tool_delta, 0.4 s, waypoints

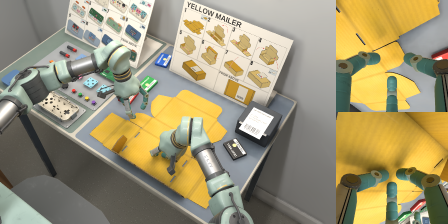R -25 994 634, -38 88 28, -73 -47 50, 15, tips 0 -14 145, 14 8 147, -14 8 147. L -122 963 794, 18 98 -13, -80 22 56, 43, tips 0 30 146, 26 -15 147, -26 -15 147. Base. Camera 1015, 0 78 63, 100 0 0

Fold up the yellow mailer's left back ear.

R501495510500501500514t500478507i500500500m500500500 L500503524500500500499t500500500i500500500m500500500 B500500500
